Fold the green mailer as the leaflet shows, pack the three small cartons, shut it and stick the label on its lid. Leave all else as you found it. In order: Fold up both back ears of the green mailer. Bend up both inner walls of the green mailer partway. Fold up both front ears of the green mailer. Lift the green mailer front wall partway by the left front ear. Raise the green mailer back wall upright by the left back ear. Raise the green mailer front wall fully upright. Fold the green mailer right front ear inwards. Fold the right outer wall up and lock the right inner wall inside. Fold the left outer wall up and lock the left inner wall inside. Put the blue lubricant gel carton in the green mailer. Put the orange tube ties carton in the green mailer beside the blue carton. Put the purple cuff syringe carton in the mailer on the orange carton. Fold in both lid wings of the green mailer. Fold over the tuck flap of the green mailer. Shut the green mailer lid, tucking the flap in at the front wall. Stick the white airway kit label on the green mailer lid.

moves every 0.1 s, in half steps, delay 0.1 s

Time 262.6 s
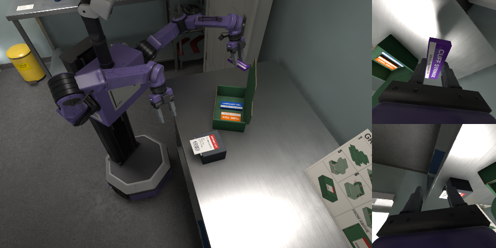C553 R473711418521590463577508563057e398636389 L563716518524594475573500568039e487690577

L433502417502454502500
L457506394502464502500
L476510380502472502500
L485510378500476502500
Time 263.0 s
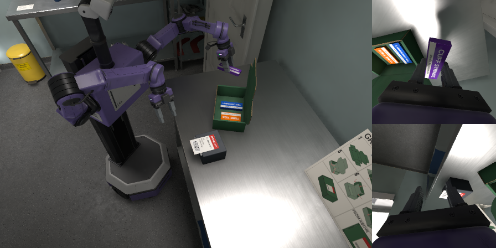C553 R473711418521590463577508563057e398636390 L551716503530594483551499586039e486690578

L487510376500478502500
L487510376498478500500
L487510376498478500500
L487508376498478500500
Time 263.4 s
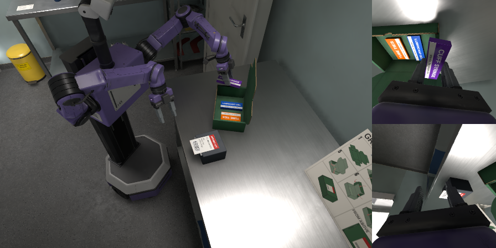C553 R473711418521590463577508563057e398636390 L549717481532594488537499593039e493673564

L488508374498478502500
L488508374498478500500e522450376
L488510374498478500500e517464371
L489510385498480500500e511476379
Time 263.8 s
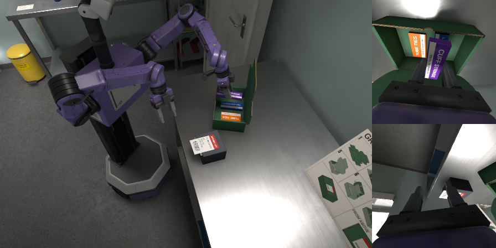C553 R473711418521590463577508563057e398636390 L547719458534594493523499597039e498660543

L491508422
hold
L498500491
hold
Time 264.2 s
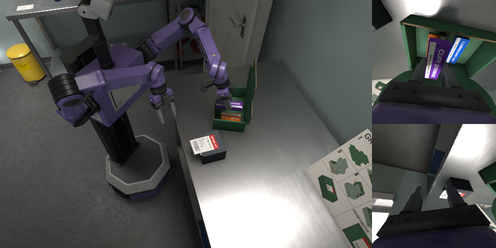C553 R473711417521590463577508563057e398636390 L546720445534594495516500599039e499657527

hold
L511520496
L519538496
L519556498500498500500
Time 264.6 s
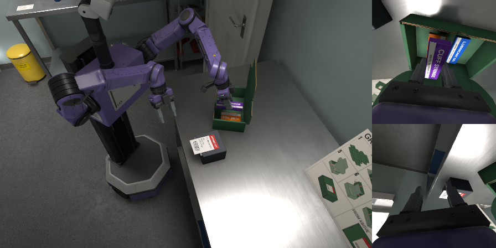C553 R473711418521590463577508563057e398636390 L547721445534594494516500599039e499657527

L513562499e517524489
L506566499e516526491
L504564499e516526493
L502554500
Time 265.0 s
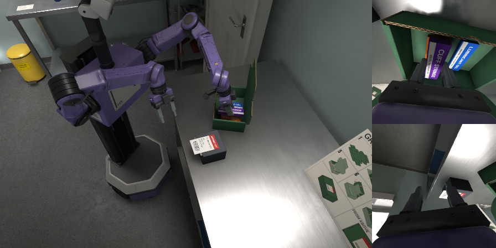C553 R473711418521590463577508563057e398636389 L549733445534594494516500599039e502661525

L500540500
L500522500
L500508500
hold
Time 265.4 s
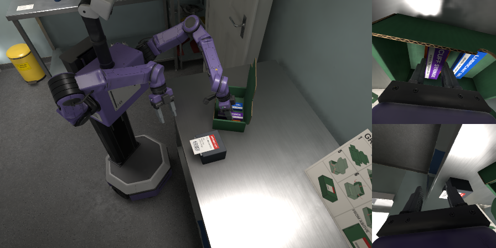C553 R473711418521590463577508563057e398636389 L550740445534594494516500599039e504664524

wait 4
L500500502
hold
hold
hold
L500458500502500500540
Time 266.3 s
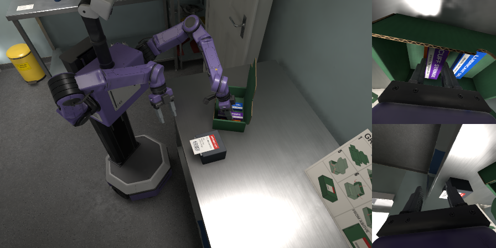C553 R473711418521590463577508563057e398636389 L550740445534594494516500599039e504664524

L498414500502500500540e484474509
L493382496500504498540e477464511
L482382496501506496513e475462513
L459394493506516491500e471458512
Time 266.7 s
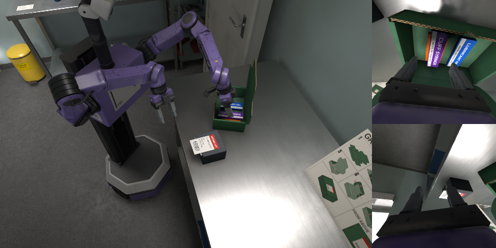C553 R473711418521590463577508563057e398636390 L549725445535594494517500599085e501660525

L439414488507522487500
L447448490507520489500
hold
hold
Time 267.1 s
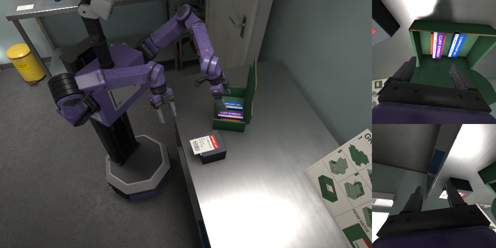C553 R473711418521590463577508563057e398636390 L540710443540591493528495596085e496653528

L502502500
hold
B500500501
B500500509
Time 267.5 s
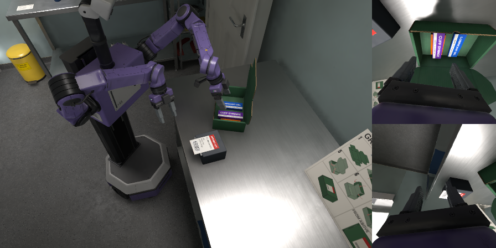C553 R474711418521590463577508563057e398636390 L540711443540591493528495596085e496652528

B500500524
R502500502 L502500502 B500500541
L503500507500500500500 B500500555
B500500564
